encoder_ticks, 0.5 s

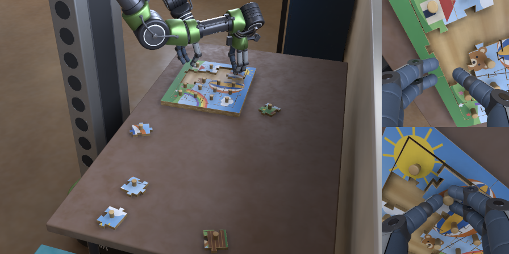R joints -46 22 74 40 -99 89, 385 199 63, 0 -1 -100, 79 -61 0, 6, tips 0 -11 146, 12 12 146, -12 11 147. L joints -43 -47 138 -21 -56 -146, 216 140 81, 0 0 -100, 96 -27 0, 18, tips 0 18 146, 12 -17 147, -12 -17 146. Torso joints 660. Base. Camera 928 -1207 852, -38 72 -58, 89 46 0
1522,2301,2886,2503,924,3065,6,0,-11,146,12,12,146,-12,11,147,1555,1509,3615,1805,1415,389,18,0,18,146,12,-17,147,-12,-17,146,660,0,0,2048

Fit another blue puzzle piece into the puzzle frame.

1521,2299,2873,2504,942,3055,2,0,-9,145,12,11,146,-12,10,146,1556,1509,3615,1806,1416,388,18,0,17,146,12,-16,147,-12,-17,146,660,0,0,2048
